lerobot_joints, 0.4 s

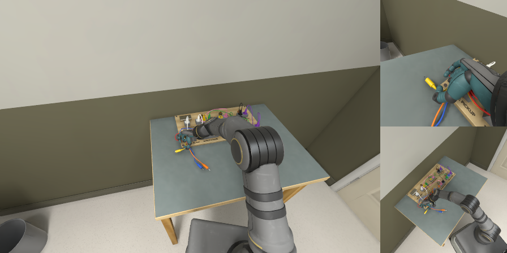R joints -19 39 0 94 64 40 -65, 487 280 33, -32 30 -90, 72 70 -2, 16, tips 14 19 90, 14 59 91, 6 37 62. Torso joints 539. Base. Camera 20 171 654, 69 10 -71, 15 -99 0
{"j1.pos": -18.7, "j2.pos": 38.8, "j3.pos": -0.3, "j4.pos": 93.8, "j5.pos": 63.9, "j6.pos": 39.8, "j7.pos": -65.2, "grip.pos": 20, "thumb_x.pos": 14.0, "thumb_y.pos": 19.1, "thumb_z.pos": 90.2, "index_x.pos": 14.0, "index_y.pos": 59.2, "index_z.pos": 91.4, "middle_x.pos": 5.6, "middle_y.pos": 36.7, "middle_z.pos": 62.0, "t1.pos": 539.4, "forward.pos": 0.0, "left.pos": 0.0, "turn_left.pos": 0.0}

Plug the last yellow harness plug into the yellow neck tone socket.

{"j1.pos": -14.4, "j2.pos": 45.0, "j3.pos": 0.4, "j4.pos": 84.2, "j5.pos": 62.0, "j6.pos": 52.4, "j7.pos": -65.6, "grip.pos": 20, "thumb_x.pos": 13.4, "thumb_y.pos": 18.7, "thumb_z.pos": 90.2, "index_x.pos": 13.7, "index_y.pos": 59.5, "index_z.pos": 91.0, "middle_x.pos": 5.6, "middle_y.pos": 36.7, "middle_z.pos": 62.1, "t1.pos": 539.4, "forward.pos": 0.0, "left.pos": 0.1, "turn_left.pos": 0.0}
